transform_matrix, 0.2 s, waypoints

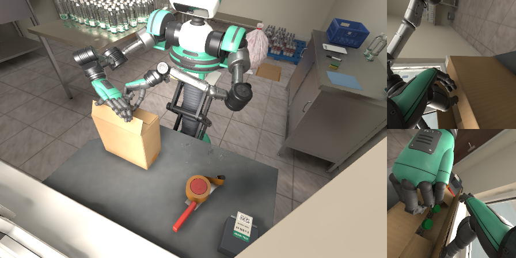R 579 -104 289, 29 -1 -96, 2 100 -1, 96, tips 15 -36 106, 16 129 107, 4 130 109, -12 131 104, -31 125 84. L 490 -93 265, 67 3 -74, -6 100 -2, 15, tips 15 -32 125, 24 -60 125, 7 -62 125, -10 -40 66, -21 -39 60. Base. Camera 967 372 792, -66 -23 -72, -41 91 8
right matrix: -0.956 0.016 0.293 0.579 0.013 1.000 -0.013 -0.104 -0.293 -0.008 -0.956 0.289; gripper: 0.096; thumb: 0.015 -0.036 0.106; index: 0.016 0.129 0.107; middle: 0.004 0.130 0.109; ring: -0.012 0.131 0.104; little: -0.031 0.125 0.084
left matrix: -0.740 -0.059 0.670 0.490 -0.054 0.998 0.027 -0.093 -0.670 -0.016 -0.742 0.265; gripper: 0.015; thumb: 0.015 -0.032 0.125; index: 0.024 -0.060 0.125; middle: 0.007 -0.062 0.125; ring: -0.010 -0.040 0.066; little: -0.021 -0.039 0.060
base: 0.000 0.000 0.000

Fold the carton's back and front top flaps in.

right matrix: -0.970 -0.002 0.244 0.563 -0.003 1.000 -0.006 -0.103 -0.244 -0.006 -0.970 0.269; thumb: 0.015 -0.036 0.107; index: 0.021 0.130 0.107; little: -0.030 0.125 0.083
left matrix: -0.745 -0.067 0.664 0.493 -0.049 0.998 0.045 -0.090 -0.665 0.001 -0.747 0.255; gripper: 0.017; thumb: 0.015 -0.031 0.124; index: 0.026 -0.067 0.127
